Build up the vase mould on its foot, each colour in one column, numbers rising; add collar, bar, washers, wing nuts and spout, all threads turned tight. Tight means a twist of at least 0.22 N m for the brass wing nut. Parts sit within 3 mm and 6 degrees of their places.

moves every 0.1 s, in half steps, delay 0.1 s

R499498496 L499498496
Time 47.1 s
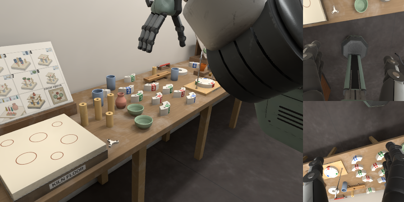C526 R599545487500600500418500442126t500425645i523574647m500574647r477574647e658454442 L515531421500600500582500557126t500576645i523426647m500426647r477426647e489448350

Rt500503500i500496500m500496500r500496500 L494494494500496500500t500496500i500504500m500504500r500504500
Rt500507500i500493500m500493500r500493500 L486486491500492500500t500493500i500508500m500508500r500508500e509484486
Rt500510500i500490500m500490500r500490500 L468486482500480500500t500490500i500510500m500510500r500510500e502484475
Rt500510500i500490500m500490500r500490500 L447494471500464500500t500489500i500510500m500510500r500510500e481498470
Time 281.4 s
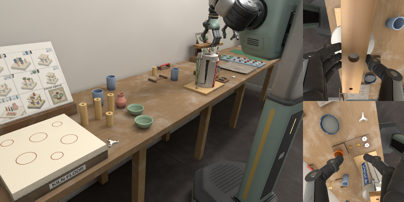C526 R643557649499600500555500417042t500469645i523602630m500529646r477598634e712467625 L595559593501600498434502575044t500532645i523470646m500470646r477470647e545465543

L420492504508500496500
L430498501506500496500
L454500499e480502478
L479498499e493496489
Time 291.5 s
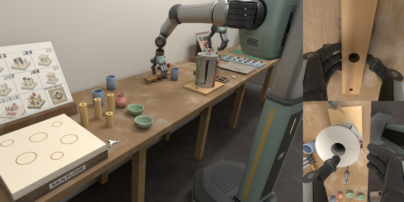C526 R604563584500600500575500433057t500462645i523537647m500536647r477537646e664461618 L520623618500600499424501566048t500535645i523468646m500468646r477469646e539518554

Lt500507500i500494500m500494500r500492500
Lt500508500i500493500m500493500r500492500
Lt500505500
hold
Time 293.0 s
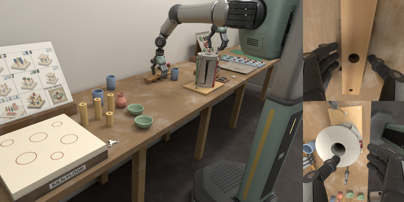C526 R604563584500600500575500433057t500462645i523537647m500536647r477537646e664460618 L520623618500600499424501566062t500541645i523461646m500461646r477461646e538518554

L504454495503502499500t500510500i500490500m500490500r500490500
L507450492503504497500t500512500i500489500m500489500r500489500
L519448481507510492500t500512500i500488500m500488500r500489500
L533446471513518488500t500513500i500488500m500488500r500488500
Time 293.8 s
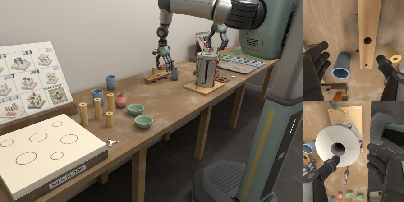C526 R604563584500600500575500433057t500462645i523537647m500536647r477537646e664460618 L529604611512599509438500578102t500561645i523440647m500440647r477440647e522503535

L547454463512526479500
L549454464512526479500
L547456463510528476500e482488455
L549456464510528476500
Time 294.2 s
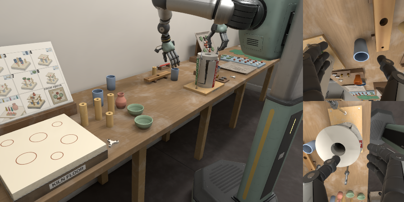C526 R604563584500600500575500433057t500462645i523537647m500536647r477537646e664461618 L538595604527595514453500588104t500562645i523440647m500440646r477440647e515499522

L546462465508526477500
L546468465506526477500
L548478466505526474500
L547492468504526476500
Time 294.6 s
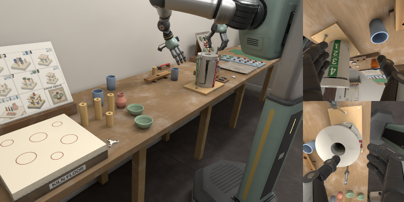C526 R604563584500600500575500433057t500462645i523537647m500536647r477537646e664460618 L549586596546588514472500596104t500562645i523440647m500440646r477440647e512498513

L540518470503522480500
L534538476502518484500
L522544486501512490500
L508536494
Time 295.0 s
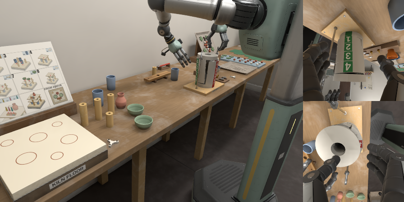C526 R604563584500600500575500433057t500462645i523537647m500536647r477537646e664460618 L559588589563578505492500600104t500562645i523440647m500440646r477440647e511502513

L503518497
L503504499
hold
hold
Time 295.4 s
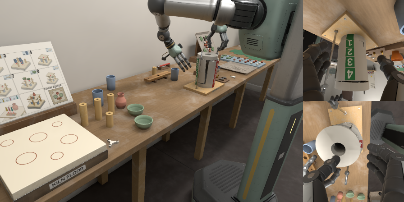C526 R604563584500600500575500433057t500462645i523537647m500536647r477537646e664460618 L559593588564577504493500600104t500562645i523440647m500440646r477440647e512505514

hold
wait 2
L504498501
hold
hold
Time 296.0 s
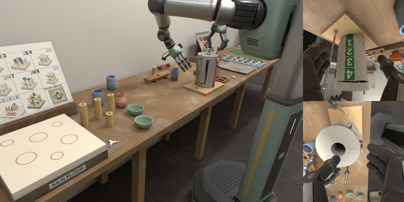C526 R604563584500600500575500433057t500462645i523537647m500536647r477537646e664460618 L560593588564577505493500600104t500562645i523440647m500440646r477440647e512505514

hold
L508508501
L516522503
L526542509
L533558514
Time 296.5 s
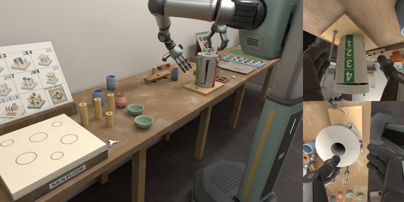C526 R604563584500600501575500433057t500462645i523537647m500536647r477537646e664460618 L561596589564577504493500600104t500562645i523440647m500440646r477440647e512507515

L539568516e516540538
L539566516e516540539
L536554513e516534533
L529540508e512528525
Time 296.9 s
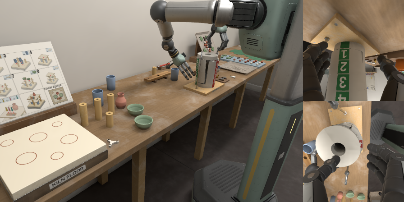C526 R604563584500600500575500433057t500462645i523537647m500536647r477537646e664460618 L568610592564577504494500600104t500562645i523440647m500440646r477440647e515515523

L523528506e512518521
L518518504e507516515
L510510501e506510508
hold
